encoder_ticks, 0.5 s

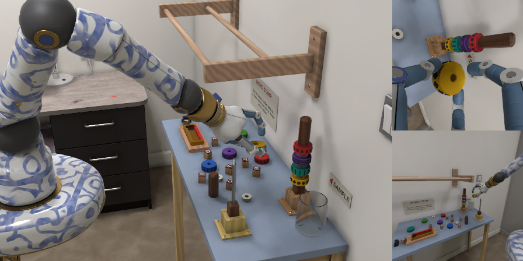R joints 46 34 58 120 25 -5 -10, 613 99 243, 67 37 -64, 73 -47 49, 45, tips 0 -34 147, 20 12 144, -29 18 146. Torso joints 532. Base. Camera 492 -912 799, -2 89 -46, 100 2 -1
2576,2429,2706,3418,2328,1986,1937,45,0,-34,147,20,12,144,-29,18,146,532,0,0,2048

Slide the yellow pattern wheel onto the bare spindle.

2856,2484,2868,3423,2280,2155,1904,30,0,-26,145,20,11,144,-22,9,143,532,0,0,2048
